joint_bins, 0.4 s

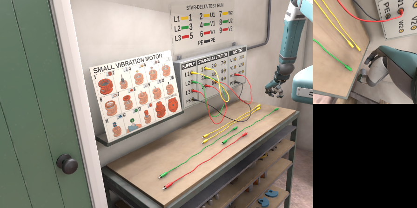R joints 46 60 107 -27 -43, 441 -406 956, -16 -42 -89, 97 -21 -8, 9, tips 18 29 106, 18 65 108, 6 43 74. Torso joints 870. Camera -183 1025 1472, 72 -61 -33, -66 -74 -9

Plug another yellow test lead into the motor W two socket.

113 159 77 141 149 26 128 128 128 128 128 128 128 128 128 128
